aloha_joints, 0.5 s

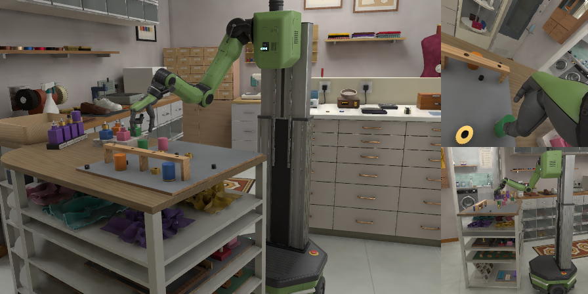R joints 23 21 92 -82 32, 588 -348 988, 3 -2 -100, 82 -57 3, 29, tips 15 16 124, 15 78 125, 6 43 74, -10 40 66. Torso joints 825. Base. Camera 1714 593 1260, -86 -46 -24, -47 89 -2
[0.394, 0.367, 1.611, -1.429, 0.562, 0.31, 0.015, 0.016, 0.124, 0.015, 0.078, 0.125, 0.006, 0.043, 0.074, -0.010, 0.040, 0.066, 0.825, 0.000, 0.000, 0.000]

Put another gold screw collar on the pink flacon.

[0.301, 0.260, 1.625, -1.318, 0.381, 0.31, 0.015, 0.016, 0.124, 0.015, 0.078, 0.125, 0.006, 0.043, 0.074, -0.010, 0.040, 0.066, 0.825, 0.000, 0.000, 0.000]
